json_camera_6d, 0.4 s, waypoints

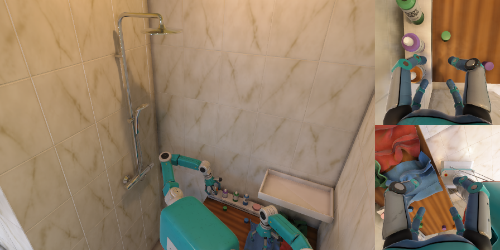R 405 627 1271, 0 87 49, -99 -6 11, 81, tips 0 -47 123, 47 0 123, 0 47 123, -47 0 123. L 192 477 1690, 35 88 33, 25 25 -94, 59, tips 0 36 123, 36 0 123, 0 -37 124, -37 0 123. Base. Camera 1357, 0 -87 -49
{"right": {"position": [0.405, 0.627, 1.271], "rotation": [-0.121, 0.483, -0.867, -0.993, -0.057, 0.107], "gripper": 0.081, "thumb": [0.000, -0.047, 0.123], "index": [0.047, 0.000, 0.123], "middle": [0.000, 0.047, 0.123], "ring": [-0.047, 0.000, 0.123]}, "left": {"position": [0.192, 0.477, 1.690], "rotation": [0.903, -0.409, 0.129, 0.248, 0.253, -0.935], "gripper": 0.059, "thumb": [0.000, 0.036, 0.123], "index": [0.036, 0.000, 0.123], "middle": [0.000, -0.037, 0.124], "ring": [-0.037, 0.000, 0.123]}, "base": [0.000, 0.000, 0.000]}

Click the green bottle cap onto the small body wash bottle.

{"right": {"position": [0.405, 0.628, 1.271], "rotation": [-0.121, 0.483, -0.867, -0.993, -0.058, 0.107], "gripper": 0.081, "thumb": [0.000, -0.048, 0.124], "index": [0.047, 0.000, 0.124], "middle": [0.000, 0.047, 0.124], "ring": [-0.048, 0.000, 0.123]}, "left": {"position": [0.217, 0.503, 1.669], "rotation": [0.941, -0.297, 0.165, 0.267, 0.347, -0.899], "gripper": 0.046, "thumb": [0.000, 0.032, 0.124], "index": [0.031, 0.000, 0.123], "middle": [0.000, -0.031, 0.124], "ring": [-0.032, 0.000, 0.123]}, "base": [0.000, 0.000, 0.000]}
